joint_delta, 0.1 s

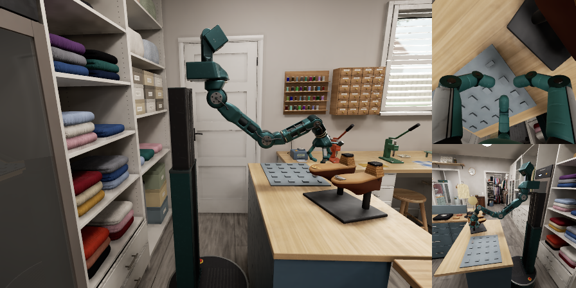R joints 1 44 74 17 -82 156, 650 21 1060, -1 0 -100, -90 -44 1, 36, tips 0 -26 136, 23 13 136, -23 13 136. Torso joints 789. Base. Camera 161 -1211 1433, -7 98 -21, 100 7 -2

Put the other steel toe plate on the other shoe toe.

R452494438476580524501t500499500i500500500m500500500 B500500500
